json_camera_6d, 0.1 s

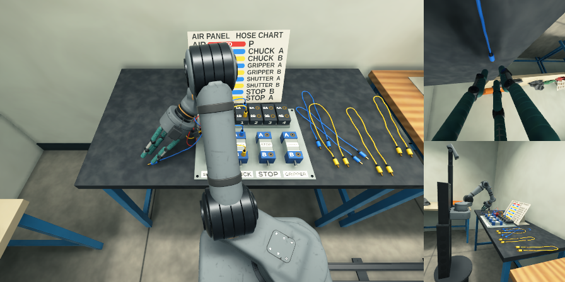R -221 50 733, -64 66 38, 70 71 -6, 32. Base. Head 0 55. Camera 689, 0 -57 -82
{"arm": {"position": [-0.221, 0.050, 0.733], "rotation": [0.313, -0.223, 0.923, 0.698, 0.713, -0.065], "gripper": 0.032}, "base": [0.000, 0.000, 0.000], "head": [-0.002, 0.960]}

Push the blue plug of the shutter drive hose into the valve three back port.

{"arm": {"position": [-0.216, 0.056, 0.741], "rotation": [0.329, -0.227, 0.917, 0.689, 0.722, -0.068], "gripper": 0.032}, "base": [0.000, 0.000, 0.000], "head": [-0.002, 0.960]}
